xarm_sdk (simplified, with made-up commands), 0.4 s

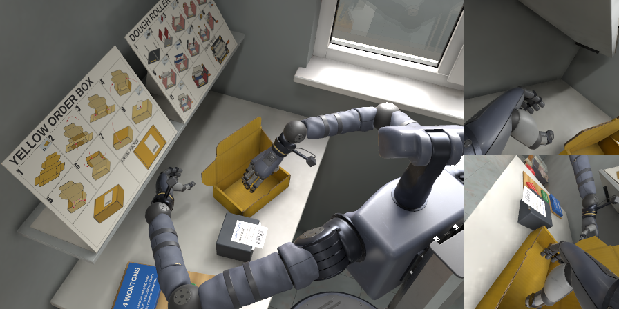R 486 107 73, 25 5 -97, -23 97 -1, 85, tips 15 -3 124, 21 96 125, 4 97 126, -13 97 122, -27 95 107. L 585 343 130, 20 -84 -51, -97 -23 -1, 50, tips 15 -14 125, 21 -79 125, 4 -79 125, -13 -80 122, -28 -82 109. Base. Camera -261 660 1286, 56 -33 -76, -51 -86 0
right.set_servo_cartesian([485.9, 107.3, 72.6, -179.5, 14.7, -166.6])
right.set_gripper_position(752)
right.move_thumb(14.9, -3.2, 124.4)
right.move_index(21.3, 96.5, 125.3)
right.move_middle(4.2, 97.1, 125.6)
right.move_ring(-12.8, 97.0, 121.9)
right.move_little(-27.0, 95.1, 106.9)
left.set_servo_cartesian([585.3, 343.0, 130.2, -178.7, -59.5, -78.0])
left.set_gripper_position(443)
left.move_thumb(15.2, -14.0, 124.5)
left.move_index(21.2, -78.9, 125.4)
left.move_middle(3.9, -79.2, 125.0)
left.move_ring(-12.7, -79.8, 121.7)
left.move_little(-27.8, -82.0, 109.4)
base.move(0.0, 0.0, 0.0)

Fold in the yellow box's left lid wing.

right.set_servo_cartesian([493.1, 114.4, 45.3, -179.9, 13.5, -167.1])
right.set_gripper_position(753)
right.move_thumb(15.0, -3.1, 124.4)
right.move_index(21.2, 96.6, 125.3)
right.move_middle(4.3, 97.3, 125.6)
right.move_ring(-12.8, 97.2, 121.9)
right.move_little(-27.7, 97.9, 105.5)
left.set_servo_cartesian([585.4, 342.5, 130.9, -178.6, -59.5, -78.1])
left.set_gripper_position(441)
left.move_thumb(15.3, -13.9, 124.5)
left.move_index(21.3, -78.2, 125.9)
left.move_little(-27.8, -82.2, 109.4)
base.move(-0.1, 0.0, 0.0)
